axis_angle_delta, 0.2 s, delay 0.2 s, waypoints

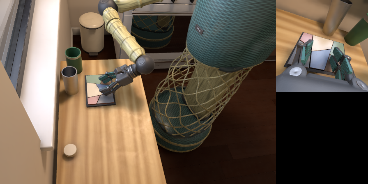R 707 8 49, 75 -26 -61, -32 -95 2, 64. Camera 976 651 925, -36 -49 -79, -88 45 12

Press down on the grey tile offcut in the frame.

position: 0.0 0.0 1.7; rotation: -0.27 -0.06 -0.96 0.5
